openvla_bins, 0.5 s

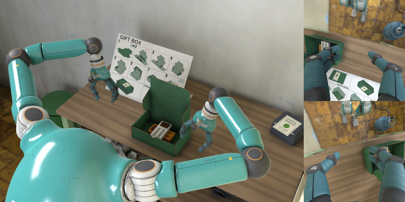R 160 157 1498, -33 73 60, -73 -60 33, 71, tips 0 -44 146, 12 44 147, -12 44 147. L -200 -16 1665, 15 89 43, -89 -7 45, 68, tips 0 43 146, 12 -42 147, -12 -42 147. Base. Camera 2032, 0 -76 -65

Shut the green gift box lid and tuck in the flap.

135 105 159 108 149 211 120 128 131 128 128 125 128 128 125 128 207 86 103 102 77 78 86 128 125 128 128 131 128 128 132 128 128 128 128
